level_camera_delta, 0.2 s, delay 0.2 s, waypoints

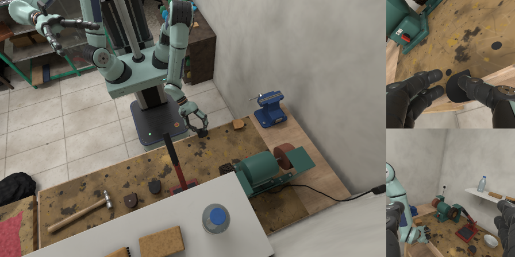R -461 510 683, 88 7 -47, -46 -13 -88, 152, tips 0 -92 177, 15 90 178, -15 90 178. L 12 1033 555, 52 64 -57, -83 55 -14, 24, tips 0 24 176, 15 -23 178, -15 -23 178. Camera 1081, -3 88 47, 100 3 0

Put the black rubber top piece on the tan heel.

R500500500 L473505531508511468501t500500500i500500500m500501500
